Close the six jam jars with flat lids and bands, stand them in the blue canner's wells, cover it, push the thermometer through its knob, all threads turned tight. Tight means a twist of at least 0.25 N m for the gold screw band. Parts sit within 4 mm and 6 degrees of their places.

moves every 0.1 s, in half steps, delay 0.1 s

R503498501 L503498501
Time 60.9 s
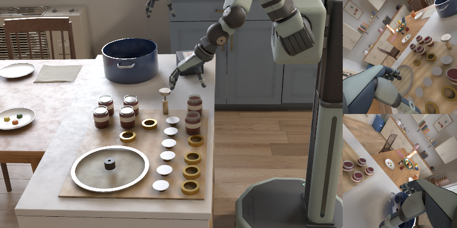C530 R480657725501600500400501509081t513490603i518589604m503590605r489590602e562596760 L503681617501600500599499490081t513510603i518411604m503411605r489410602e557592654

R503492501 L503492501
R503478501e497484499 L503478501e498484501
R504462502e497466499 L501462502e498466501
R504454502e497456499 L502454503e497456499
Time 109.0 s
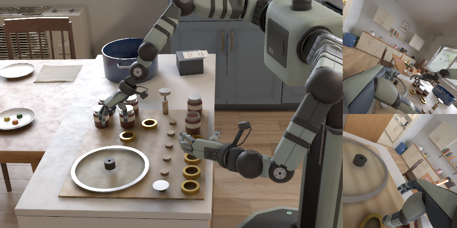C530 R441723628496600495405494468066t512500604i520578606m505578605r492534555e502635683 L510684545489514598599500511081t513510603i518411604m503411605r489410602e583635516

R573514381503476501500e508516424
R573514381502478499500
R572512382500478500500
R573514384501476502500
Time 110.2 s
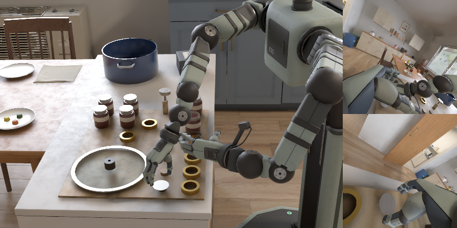C530 R479733563496600496428494431066t512500604i520578606m505578605r492534555e519650641 L510684545489514598599500511081t513510603i518411604m503411605r489410602e583635516

hold
R502498503
hold
hold
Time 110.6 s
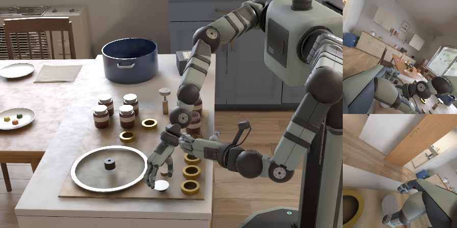C530 R480734562496600496428494430066t512500604i520578606m505578605r492534555e520652640 L510684545489514598599500511081t513510603i518411604m503411605r489410602e583635516

hold
hold
hold
R502498506
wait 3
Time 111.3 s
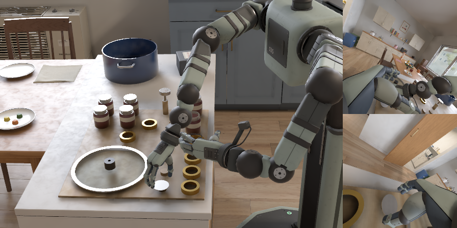C530 R480734563496600496428494430066t512500604i520578606m505578605r492534555e520651640 L510684545489514598599500511081t513510603i518411604m503411605r489410602e583635516

R503514505t500504500i500498500m500497500
R503528505t500506500i500495500m500495500e507534500
R503528505i500491500e507536500
R500518504t500505500i500497500m500495500e508528497
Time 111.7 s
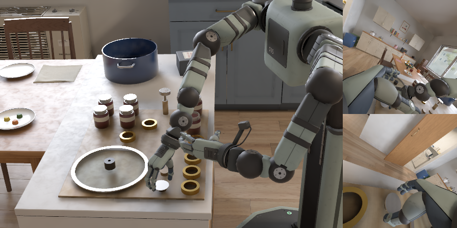C530 R480739563496600496428495430056t513505604i520573606m505574605r492534555e520656640 L510684545489514598599500511081t513510603i518411604m503411605r489410602e583635516

R502508503t500505500i500497500m500495500
Rt500502500i500500499m500499500
Rt500502500i500498500m500500499r500500499
Ri500499500m500498500r500500501
Rt500502500i500499500m500498500r500499500
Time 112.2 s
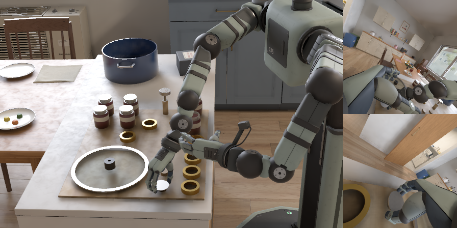C530 R480740563496600496428494430050t513509604i520571605m505571605r492534555e521657640 L510684545489514598599500511081t513510603i518411604m503411605r489410602e583635516

R500496504t500502500i500499500r500500499
R500490504t500501500r499500500
R503482505t500502500r500500499
R506470517498496501500m500499500r500500499
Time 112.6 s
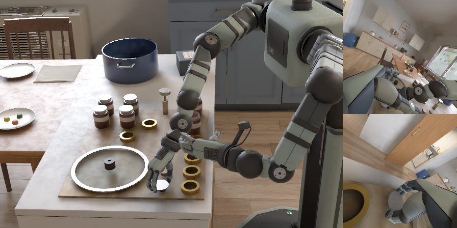C530 R480739563496600496428494430048t513509604i520570605m505570605r491534555e520656640 L510684545489514598599500511081t513510603i518411604m503411605r489410602e583635516

R513462535500494500500
R519462566500490500500t500502500i500499500m500498500
R529468589500486500500
R536468610500480500500
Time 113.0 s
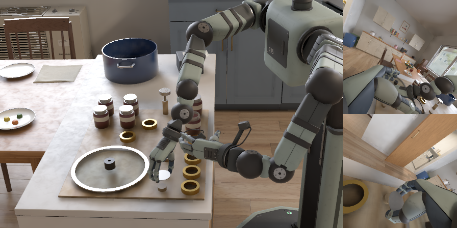C530 R483732572496600495432494427047t513510604i520569605m505570605r491534554e510644653 L510684545489514598599500511081t513510603i518411604m503411605r489410602e583635516

R543468625500478500500
R544470634501478497500t500502500
R545470635501476497500t500502500i500499500
R545470635502476499500
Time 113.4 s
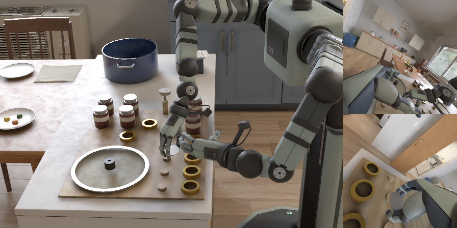C530 R491725598496600495445494417045t513511604i520569605m505569605r491534554e504630678 L510684545489514598599500511081t513510603i518411604m503411605r489410602e583635516

R545472635502476499500t500501500
R544474634502476499500t500499500
R542476635502476499500e530484650
R541482626499478498500e542496642
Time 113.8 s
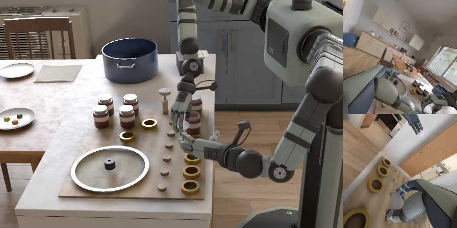C530 R500719625497600495460494409044t513512604i520568605m505569605r491534554e507624707 L510684545489514598599500511081t513510603i518411604m503411605r489410602e583635516

R539492615499478498500e549504623
R530502583502484499500e539510587
R518508550502490499500t500499500i500501500r500500502e524512549
R507508522m500501500
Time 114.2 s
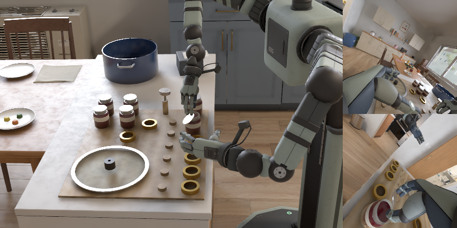C530 R507718646498600494472493404045t513511604i520568605m505568605r491534554e516625727 L510684545489514598599500511081t513510603i518411604m503411605r489410602e583635516

R502504506
hold
hold
hold
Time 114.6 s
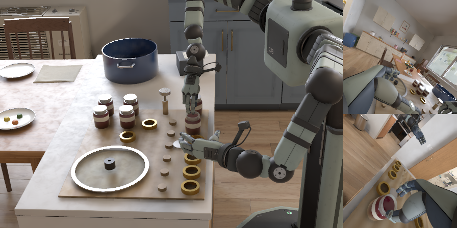C530 R507719647498600494473494404046t513510604i520569605m505569605r491534556e516625727 L510684545489514598599500511081t513510603i518411604m503411605r489410602e583635516

hold
hold
hold
R500502500
hold
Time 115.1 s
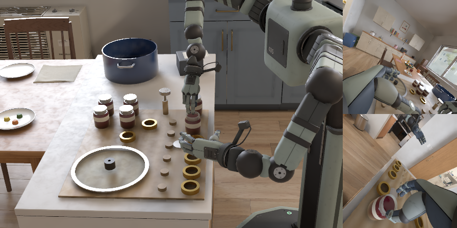C530 R507719647498600494473494404046t513510604i520569605m505569605r491534556e516625727 L510684545489514598599500511081t513510603i518411604m503411605r489410602e583635516

R501500502
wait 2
Rt500498500i500502500m500498499
Rt500494501i498507501m499487494
Rt500487500i496514500m499475481
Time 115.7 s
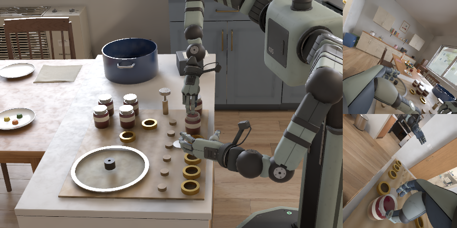C530 R507719647498600494473494404047t513508605i519572606m505565604r491534556e516626727 L510684545489514598599500511081t513510603i518411604m503411605r489410602e583635516

Rt501486500i495514499m500471468
Rt500486499i495512498m501481468
Rm501492479
Rt500495499i498504499
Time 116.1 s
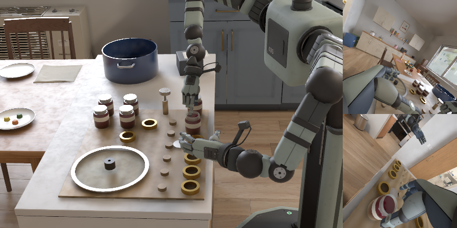C530 R507719647498600494473494404057t513492604i514588604m505537568r491534556e516626727 L510684545489514598599500511081t513510603i518411604m503411605r489410602e583635516

Rt500497499m500499495
Rt500503501i500499500m500500496
R497496495500496500500t500508500i500496501
R491494482502492499500t500508499i500494501
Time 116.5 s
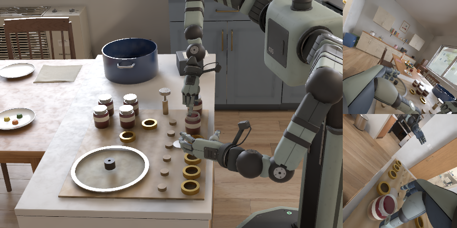C530 R507719647499600494474494404055t513493604i513585605m505536563r491534556e516625727 L510684545489514598599500511081t513510603i518411604m503411605r489410602e583635516

R476496459504480500500t500506498i500493496
R460502431506466501500t500505494i500493492
R453518416506462501500t500504494i500496492
R458536420506464498500t500503495
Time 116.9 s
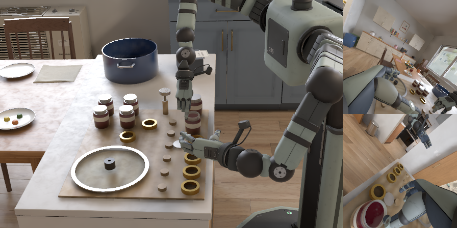C530 R499720634499600498494498400041t513502599i513575600m505537563r491534556e508624710 L510684545489514598599500511081t513510603i518411604m503411605r489410602e583635516

R470548443504474500500t500503499i500499499
R484554472501484502500t498501499i500500499
R496548493t500500499
R501534502
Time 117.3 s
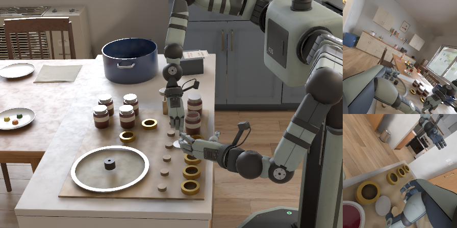C530 R495731626500600500508500400039t512504597i513575598m505537563r491534556e504631697 L510684545489514598599500511081t513510603i518411604m503411605r489410602e583635516

R501518502500500500500
hold
R501500502
hold
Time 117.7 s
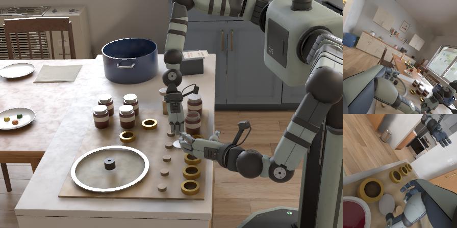C530 R495733625500600500508500400040t513504597i513575598m505537563r491534556e503633696 L510684545489514598599500511081t513510603i518411604m503411605r489410602e583635516

hold
R502506503
R501514502
R501522502
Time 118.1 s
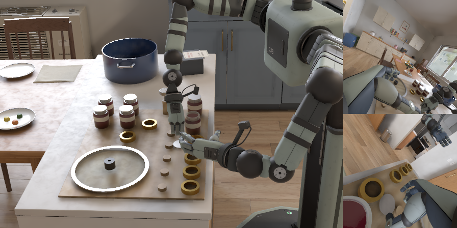C530 R495735626500600500508500400040t513504597i513575598m505537563r491534556e503634696 L510684545489514598599500511081t513510603i518411604m503411605r489410602e583635516

R501528502
R502532503
R502532503
R499526503
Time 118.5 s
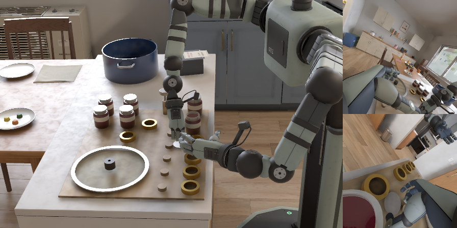C530 R495741626500600500508500400040t513504597i513575598m505537563r491534556e502639694 L510684545489514598599500511081t513510603i518411604m503411605r489410602e583635516

R502518503e498522501
R501508502
hold
Rt500500501
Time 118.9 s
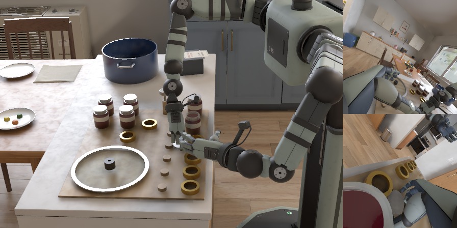C530 R495743625500600500508500400039t513504596i513575597m505537563r491534556e502641694 L510684545489514598599500511081t513510603i518411604m503411605r489410602e583635516

Ri499501501
Rt500502498i500498498
R500506504t500505494i500495494
hold
Rt500505496i500495496
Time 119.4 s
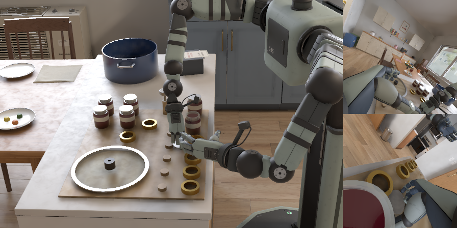C530 R495744626500600500508500400033t513508592i513570592m505537563r491534556e502642694 L510684545489514598599500511081t513510603i518411604m503411605r489410602e583635516

Rt500503499i499500500
Rt500503500i500498500m500500499r500500499
Rt500501500
Rt500501500
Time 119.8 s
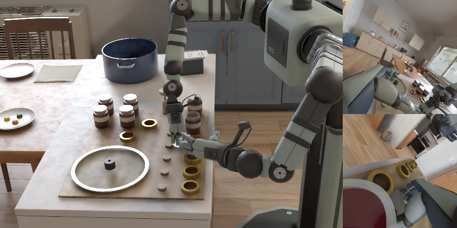C530 R495744626500600500508500400029t513511591i513568592m505537562r491534555e502642694 L510684545489514598599500511081t513510603i518411604m503411605r489410602e583635516

R501500502t500502499i500498499m500500499r500500499
Rm500500497r500500498
Rt500503499i500497499
R501502502t500503500m500500497r500500498
Rr500501498
R502504503
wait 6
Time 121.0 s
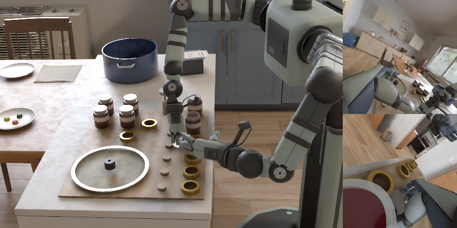C530 R495744626500600500508500400028t513512591i513568591m505537558r491535551e502642694 L510684545489514598599500511081t513510603i518411604m503411605r489410602e583635516

hold
R502498503
R502494503
R501486502
R501480502
R501478502
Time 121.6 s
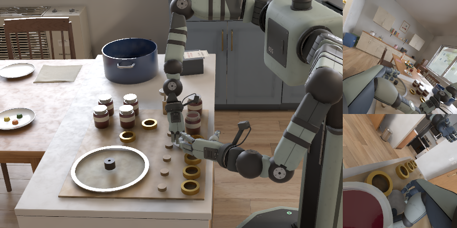C530 R495742626500600500508500400028t513511591i513568591m505537558r491535551e502640695 L510684545489514598599500511081t513510603i518411604m503411605r489410602e583635516

R501482502
R501488502
hold
hold
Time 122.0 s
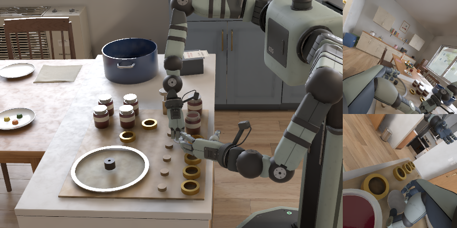C530 R495739626500600500508500400028t513511591i513568591m505537558r491535551e502638695 L510684545489514598599500511081t513510603i518411604m503411605r489410602e583635516

hold
R501484502
R502468503
R505444508
R512426518
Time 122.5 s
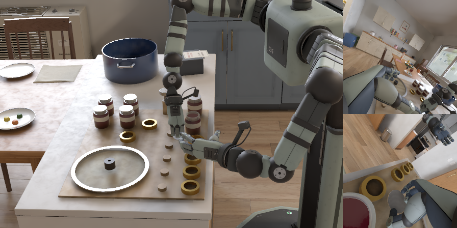C530 R495733626500600500508500400028t513511591i513568591m505537558r491535551e503633697 L510684545489514598599500511081t513510603i518411604m503411605r489410602e583635516

R524422544
R537432569
R547456584e536466589
R548480586
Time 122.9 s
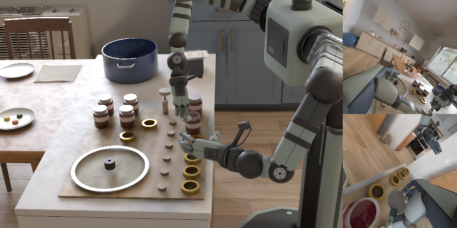C530 R502720638500600500508500400028t513511591i513568591m505537558r491535551e509622712 L510684545489514598599500511081t513510603i518411604m503411605r489410602e583635516

R536498563
R520506535
R508508512
R504504502
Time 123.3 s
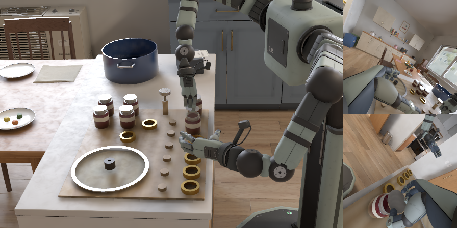C530 R507720647500600500508500400028t513511591i513568591m505537558r491535551e513622720 L510684545489514598599500511081t513510603i518411604m503411605r489410602e583635516

hold
hold
R502498503
hold
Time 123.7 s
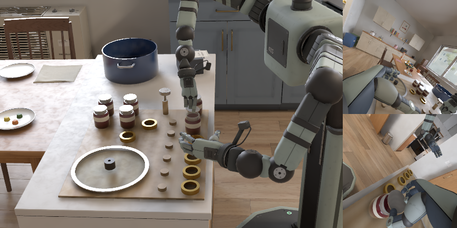C530 R507720647500600500508500400028t513511591i513568591m505537558r491535551e513622720 L510684545489514598599500511081t513510603i518411604m503411605r489410602e583635516

hold
R500504500502500496500
R498510501503500493500
R497518499505500492500
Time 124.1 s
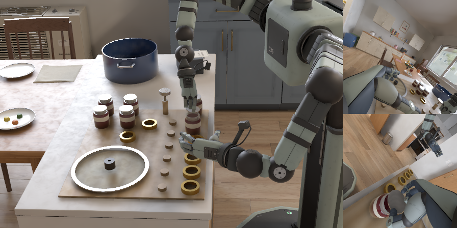C530 R507721647502600501508501400028t513511591i513568591m505537558r491535551e512622719 L510684545489514598599500511081t513510603i518411604m503411605r489410602e583635516

R497522499504500495500
R500520500502500496500
R501514502
R502506503
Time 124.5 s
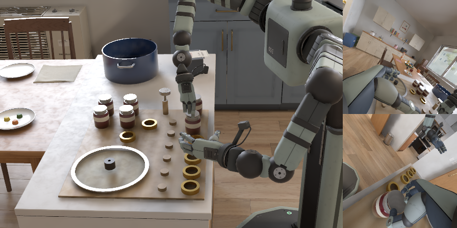C530 R506725647506600503508503400028t513511591i513568591m505537558r491535551e510625716 L510684545489514598599500511081t513510603i518411604m503411605r489410602e583635516

hold
hold
hold
R501500502t500501499i500498500
Rt500501500i500499500
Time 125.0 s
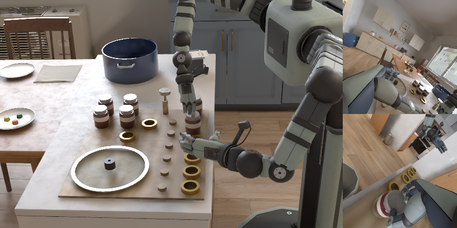C530 R506726647506600503508503400028t513511591i513568591m505537558r491535551e510625716 L510684545489514598599500511081t513510603i518411604m503411605r489410602e583635516

Rt500499500i500501500
R501500502
Rt500498500i500502500
Rt501495503i500504504m500500502r500500502
